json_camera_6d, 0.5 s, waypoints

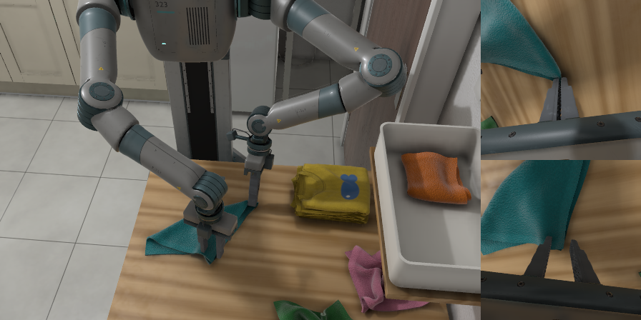R -76 243 1327, -1 66 75, 92 31 -26, 36. L 37 121 1460, -8 88 47, 25 -44 86, 3. Base. Camera 1184, -1 -68 -74
{"right": {"position": [-0.076, 0.243, 1.327], "rotation": [0.402, -0.682, 0.611, 0.916, 0.307, -0.259], "gripper": 0.036}, "left": {"position": [0.037, 0.121, 1.460], "rotation": [-0.966, -0.186, 0.180, 0.245, -0.438, 0.865], "gripper": 0.003}, "base": [0.000, 0.000, 0.000]}

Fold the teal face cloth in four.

{"right": {"position": [-0.076, 0.259, 1.348], "rotation": [0.391, -0.686, 0.614, 0.920, 0.302, -0.248], "gripper": 0.029}, "left": {"position": [0.037, 0.121, 1.460], "rotation": [-0.966, -0.184, 0.179, 0.244, -0.439, 0.865], "gripper": 0.001}, "base": [0.000, 0.000, 0.000]}
